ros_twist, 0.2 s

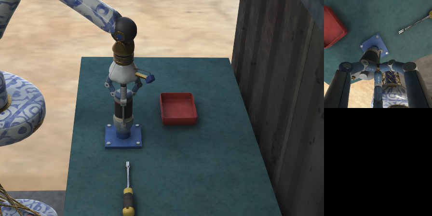R 510 94 179, -4 9 -100, -58 -81 -5, 9, tips 0 -12 133, 11 6 133, -11 6 133. Base. Camera 1089 -1169 1113, -28 77 -57, 93 36 4

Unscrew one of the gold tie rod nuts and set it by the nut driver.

twist: {linear: {x: 0.000, y: 0.000, z: 0.002}, angular: {x: 0.00, y: 0.00, z: 0.03}}
gripper: {position: 0.000}
thumb: {thumb_x: 0.000, thumb_y: 0.000, thumb_z: 0.000}
index: {index_x: 0.005, index_y: 0.003, index_z: 0.000}
middle: {middle_x: 0.000, middle_y: 0.000, middle_z: 0.000}
cmd_vel: {linear: {x: 0.000, y: 0.000}, angular: {z: 0.00}}
